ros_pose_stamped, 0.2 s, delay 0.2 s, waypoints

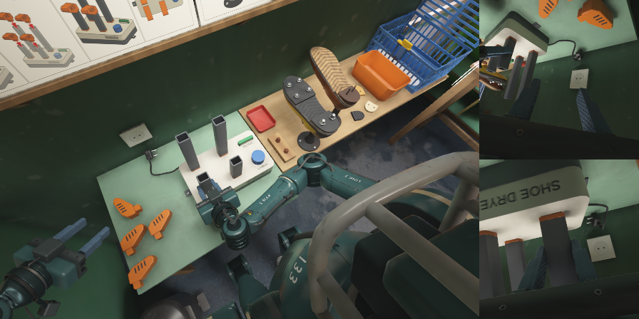R 412 128 119, 85 7 -52, -7 100 1, 34. L 388 406 250, 55 -56 -62, 71 70 0, 52. Base. Camera 169 149 797, 37 -21 -90, -45 -89 2
right_pose: {position: {x: 0.4120, y: 0.1280, z: 0.1189}, orientation: {x: -0.027, y: 0.870, z: 0.023, w: 0.491}}
right_gripper: {position: 0.0338}
left_pose: {position: {x: 0.3883, y: 0.4056, z: 0.2500}, orientation: {x: 0.349, y: 0.830, z: -0.169, w: 0.402}}
left_gripper: {position: 0.0520}
base: {forward: 0.0000, left: 0.0000, turn_left: 0.000}

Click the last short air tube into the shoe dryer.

right_pose: {position: {x: 0.4121, y: 0.1280, z: 0.1090}, orientation: {x: -0.029, y: 0.872, z: 0.022, w: 0.488}}
right_gripper: {position: 0.0199}
left_pose: {position: {x: 0.3886, y: 0.4053, z: 0.2498}, orientation: {x: 0.349, y: 0.830, z: -0.169, w: 0.402}}
base: {forward: 0.0001, left: -0.0002, turn_left: 0.000}
